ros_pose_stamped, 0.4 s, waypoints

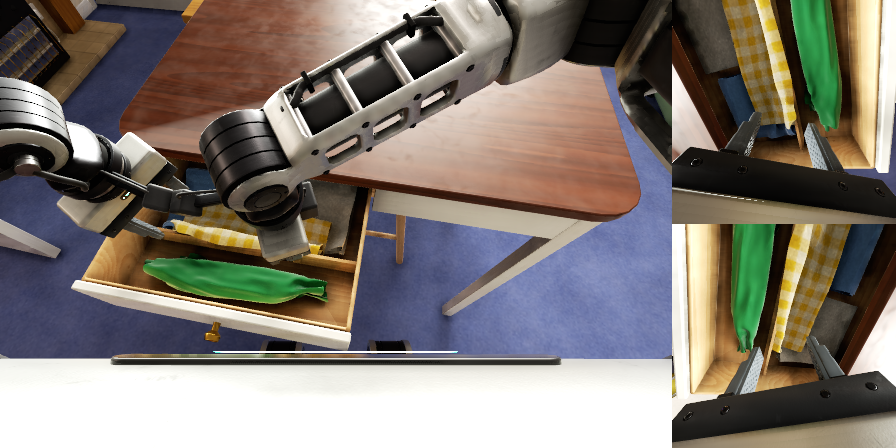R 300 68 796, 21 1 -98, 93 30 20, 60. L 331 243 796, 19 -9 -98, -78 60 -20, 60. Base. Head 0 62. Camera 104 0 1185, 47 0 -88, 0 -100 0
right_pose: {position: {x: 0.3000, y: 0.0683, z: 0.7960}, orientation: {x: 0.588, y: 0.802, z: 0.068, w: 0.081}}
right_gripper: {position: 0.0596}
left_pose: {position: {x: 0.3307, y: 0.2434, z: 0.7956}, orientation: {x: -0.441, y: 0.892, z: -0.081, w: 0.066}}
left_gripper: {position: 0.0597}
base: {forward: 0.0000, left: 0.0000, turn_left: 0.000}
head: {pan: 0.000, tilt: 1.081}

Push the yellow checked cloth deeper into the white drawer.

right_pose: {position: {x: 0.3208, y: 0.0650, z: 0.7909}, orientation: {x: 0.390, y: 0.915, z: 0.038, w: 0.096}}
left_pose: {position: {x: 0.3509, y: 0.2367, z: 0.7908}, orientation: {x: -0.224, y: 0.969, z: -0.055, w: 0.087}}
base: {forward: 0.0002, left: -0.0001, turn_left: 0.000}
head: {pan: 0.000, tilt: 1.080}
